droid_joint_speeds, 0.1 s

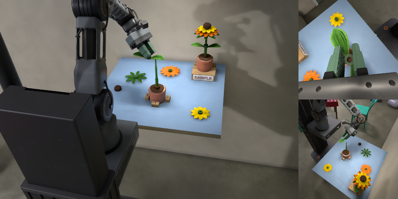R joints -3 20 104 -37 85 -46, 437 -94 1073, -33 -62 -71, -88 47 0, 18. Torso joints 517. Base. Camera -589 -400 1668, 75 24 -62, 25 -97 -6

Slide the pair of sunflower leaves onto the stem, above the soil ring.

[0.08, 0.10, -0.16, -0.12, -0.07, -0.20, 0.81, 0.001, 0.000, 0.000, 0.00]
